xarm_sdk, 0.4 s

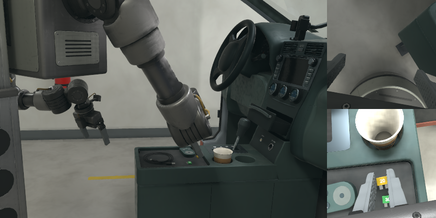R 558 -198 27, 38 -31 -87, -63 -78 0, 18. L 364 151 58, 37 0 -93, 0 -100 0, 110. Camera -391 -746 439, 78 59 -22, 61 -79 2
right.set_servo_cartesian([557.7, -198.5, 27.1, 179.7, -29.4, -39.0])
right.set_gripper_position(138)
left.set_servo_cartesian([364.1, 151.1, 58.2, -179.8, -21.7, 0.0])
left.set_gripper_position(850)

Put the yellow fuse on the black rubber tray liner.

right.set_servo_cartesian([558.3, -199.5, 6.9, 180.0, -29.1, -39.1])
right.set_gripper_position(101)
left.set_servo_cartesian([364.2, 151.1, 58.3, -179.8, -21.7, 0.0])
